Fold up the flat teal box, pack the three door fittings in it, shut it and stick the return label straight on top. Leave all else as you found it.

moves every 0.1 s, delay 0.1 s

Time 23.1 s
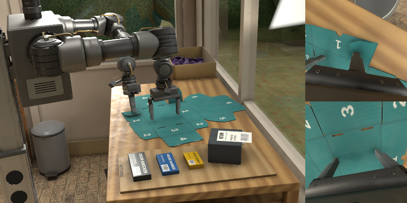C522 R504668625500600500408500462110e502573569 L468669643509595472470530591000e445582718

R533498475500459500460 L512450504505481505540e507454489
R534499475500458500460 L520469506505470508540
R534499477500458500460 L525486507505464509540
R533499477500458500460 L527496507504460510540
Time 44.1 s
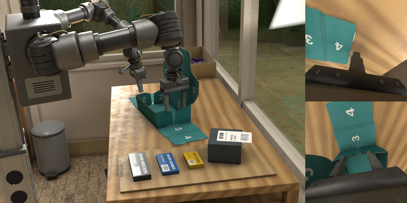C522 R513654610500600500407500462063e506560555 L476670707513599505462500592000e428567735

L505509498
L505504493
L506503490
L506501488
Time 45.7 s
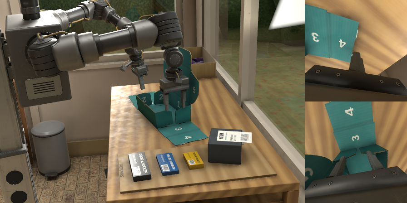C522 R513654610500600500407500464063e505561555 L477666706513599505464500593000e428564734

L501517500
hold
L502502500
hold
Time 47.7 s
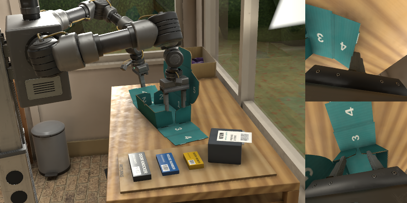C522 R513654611500600500407500464063e505561555 L479660701514599506463500593000e430561732

L510472480500500496510e506480491
L512472475499500494508
L514474471496500491520
L514479472493499488500
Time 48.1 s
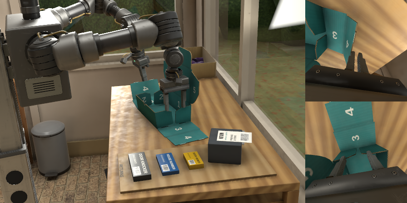C522 R513654611500600500407500464063e506560555 L483649692521598504463504593006e432554729

L512484475489499486536
L511490478487499486500
L510495479486499486538
L510501479485498487500
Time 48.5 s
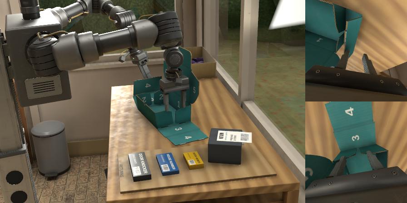C522 R513654610500600500407500463063e506560555 L486644683539591490465525590055e425557735

L511504478484499488521
L512510476483499491500e485529513
L512513474482500492500e489533510
L513517473483500493500e493534506
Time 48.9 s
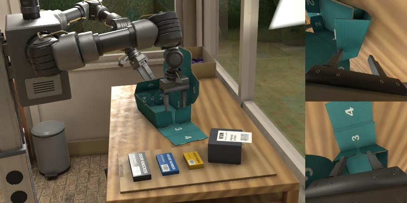C522 R513654610500600500407500463064e506560555 L490646674552581472468549581076e419568740

L513519473484501494500
L513519473488501496500
L512517476493500498500
L508511484497500499500
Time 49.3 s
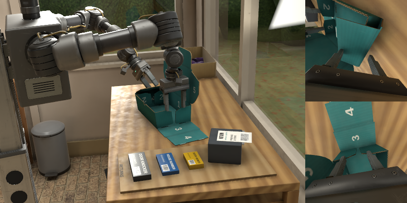C522 R513654610500600500407500463063e506560555 L494652664557571459472564572076e420580740

L504506493
L502502499
hold
hold
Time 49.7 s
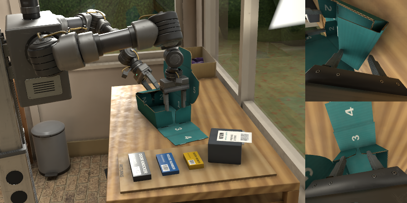C522 R513654610500600500407500463063e506560555 L495653662557571458472565571076e421582739

L503504497508500504494
L503505495515500507500
L505505494520501508494
L504505495521501508494
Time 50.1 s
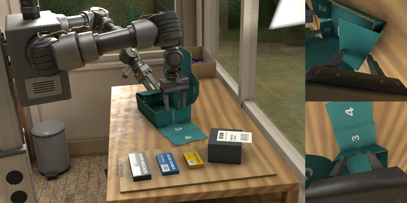C522 R513654611500600500407500464063e506560555 L495654661552579469469552580069e430576733

L503507497521500508500e545472458
L503508499520499508494e541472455
L502510500521500509500e539476451
L503510501521500509494
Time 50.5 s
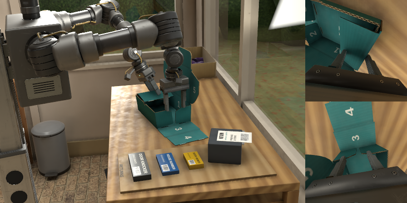C522 R513654611500600500407500464063e506560555 L495656660545589489465529589058e442568721

L502511501520500509500
L502513501517500507494
L501517502511500505500
L501522504505500502494
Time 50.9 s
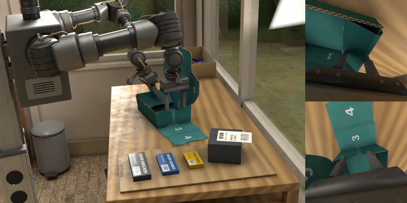C522 R513654611500600500407500464063e506561555 L495661660536593512464502593047e455564700

L500523507
L499521507500500501494
L499513507
L500506505500500500494
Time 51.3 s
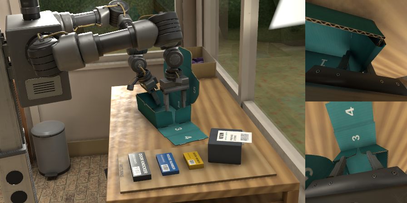C522 R513654611501600500407501463063e506561555 L495667662535593514464500593036e456568701

L500501505
L500499505500500500494
L500499506
L499500508501500501494
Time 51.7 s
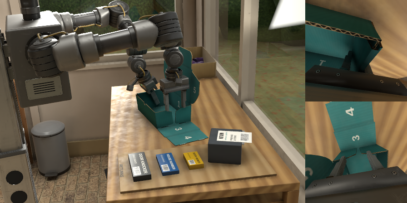C522 R513654610500600501407501463063e506561555 L494667663536593513464501593025e455569702

hold
L500501506501500501494
hold
L501501504501499501494
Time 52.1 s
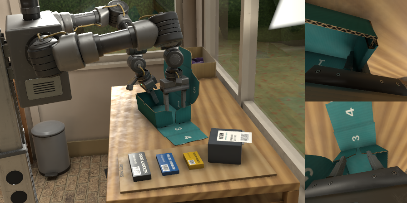C522 R513654610500600500407500463063e506561555 L494667664535593513464501593015e454569704

L501499504
L501497502501500500497
L501495502
L501495502500500500497
